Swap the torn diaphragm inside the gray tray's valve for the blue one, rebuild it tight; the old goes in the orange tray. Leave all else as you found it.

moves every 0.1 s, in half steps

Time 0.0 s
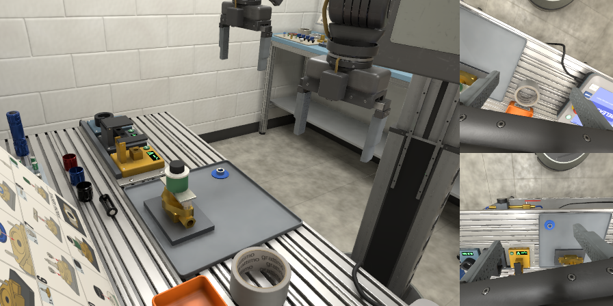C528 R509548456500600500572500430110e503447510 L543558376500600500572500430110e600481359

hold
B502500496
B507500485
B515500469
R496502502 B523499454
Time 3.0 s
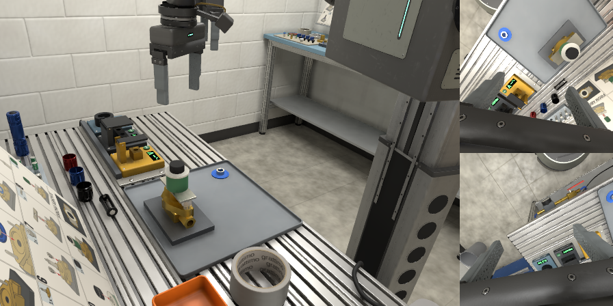C528 R487548504500600500529500404110e508447553 L478554412500600500446500416090e524465375

L500496479500616500500e515468498
L500498479500614500495e514470499
L502498480500616500500e513472501
L502498480500616500494e511478499
L502500480500614500500e508488494
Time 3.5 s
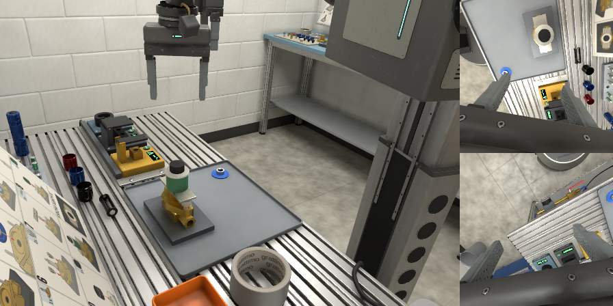C528 R486548504500600500529500404110e508447553 L478554407500600500401500489078e527459375

L503500479500614500495e503498484
L503502479500614500500e502504480
L502504480500614500494e500504482
L502506480500614500500e500504484
L502504480500616500495e502500486
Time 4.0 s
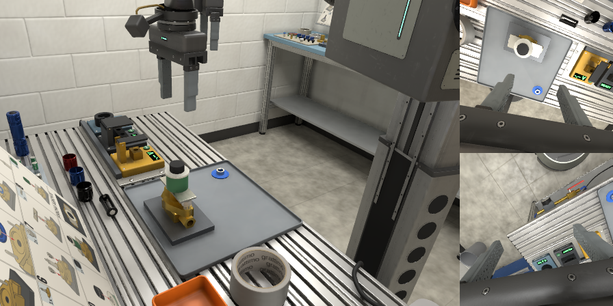C528 R486548503500600500529500404110e508447553 L478555402500600500442500582062e528459371

L503508479500616500500e502504483
L503508479500616500495e502504483
L503510479500614500500e499510480
L502510480500614500494e500510482
L502514480500616500500e497516479
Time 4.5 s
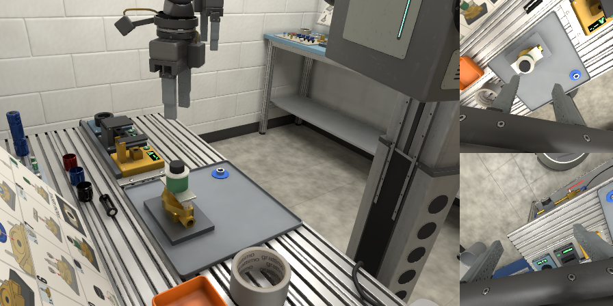C528 R486549503500600500529500404110e508447553 L479557397500600500535500594051e528460367

L500516479500616500495e497514482
L500520479500616500500e497516479
L503524479500614500495e497516482
L503532479500614500500e494528476
L502540480500610500500e492532479
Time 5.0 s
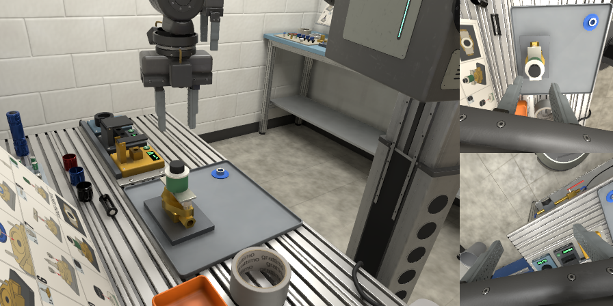C528 R487548504500600500529500404110e508447553 L479563392500600500597500523041e527465362

L502554486500584500500e488542484
L501562490500554500500e485554484
L501556496500526500500
L499536499500510500497
L501518501
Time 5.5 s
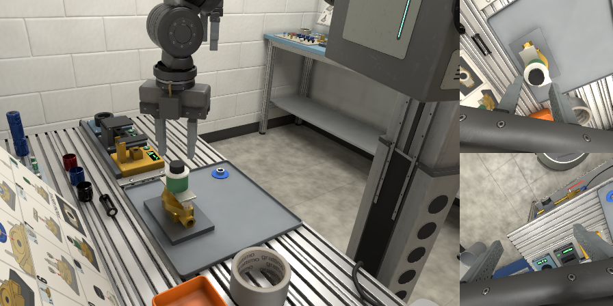C528 R486548503500600500529500404110e508447553 L479575390500600500599500489041e524475359

L501506501
hold
hold
hold
hold
hold
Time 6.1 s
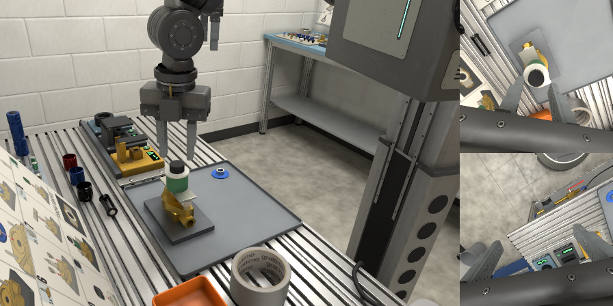C528 R486548503500600500529500404110e508447553 L479576390500600500599500489038e524476359

hold
L500516500
L500534500
L500540500
L500528500
L500514500
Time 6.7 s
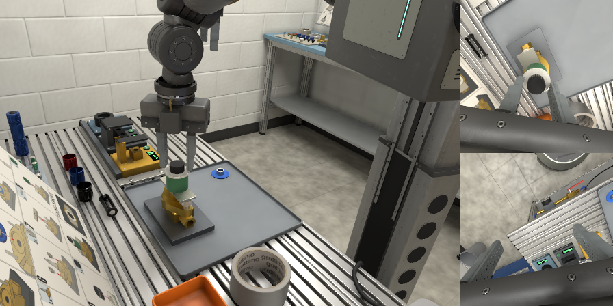C528 R486548503500600500529500404110e508447553 L479582390500600500599500489038e523480359

hold
hold
L500500500500500500461
hold
hold
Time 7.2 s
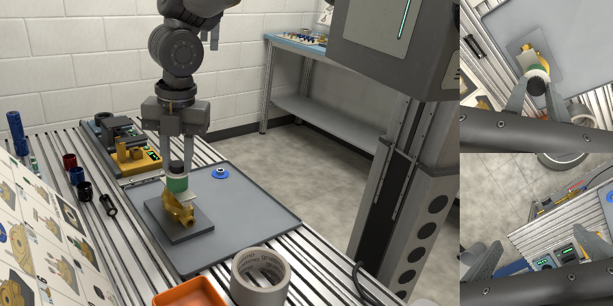C528 R487548503500600500529500404110e508447553 L479582390500600500599500489027e523480359

hold
hold
hold
L501500499500454500500
L501500499500406500500
L501500499500378500500
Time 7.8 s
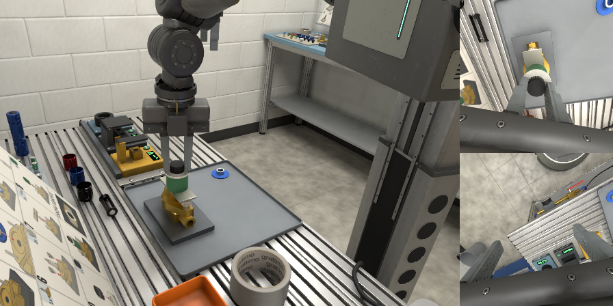C528 R486549504500600500529500404110e508447553 L479582390500600500596500528027e523482358

L501500499500376500500
L501500499500374500500
L501500499500374500500
L501500499500374500500
L501500499500374500500e500518494
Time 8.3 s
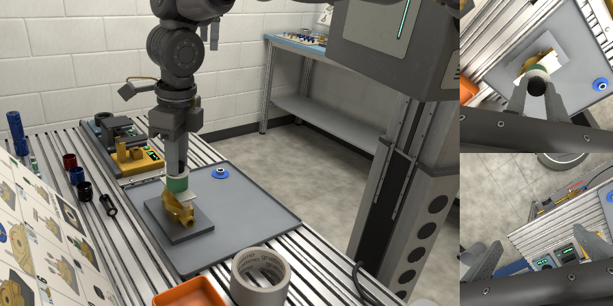C528 R486548504500600500529500404110e508447553 L479582390500600500522500598027e523490354

L501500499500376500500e499506501
L501500499500376500500e499496504
L501500499500376500500e500500500
L501500499500376500500e499496504
L501500499500376500500
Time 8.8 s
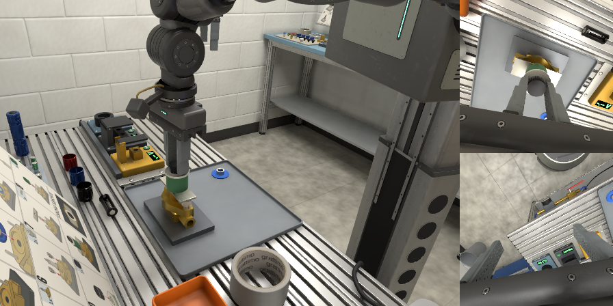C528 R486549504500600500529500404110e508447553 L479582390500600500426500568027e523491354

L501500499500374500500e500500500
L501500499500374500500e500500500
L501500499500376500500e499494504
L501500499500374500500e500500500
L501500499500374500500e500500500
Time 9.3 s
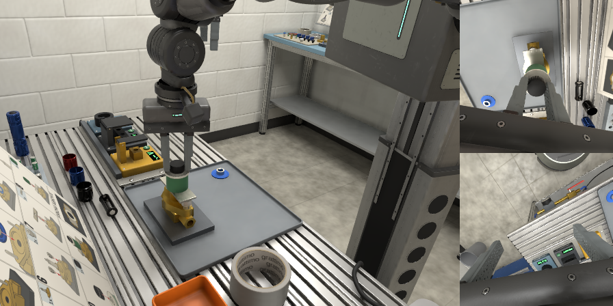C528 R486549504500600500529500404110e508447553 L479582391500600500405500469027e523490354

L501500499500374500500e500502500
L501500499500376500500e500500500
L501500499500376500500e500500500
L501500499500380500500e500502500
L501500499500406500500
